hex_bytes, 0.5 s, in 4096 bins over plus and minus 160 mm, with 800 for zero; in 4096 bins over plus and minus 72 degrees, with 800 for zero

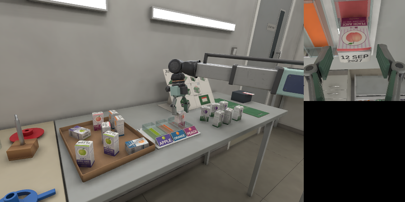R 155 297 751, 13 97 -21, 84 1 54, 68. Base. Camera 386, 1 31 95, 100 -3 0

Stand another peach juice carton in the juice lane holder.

7785173DA9859E9A23634800800800
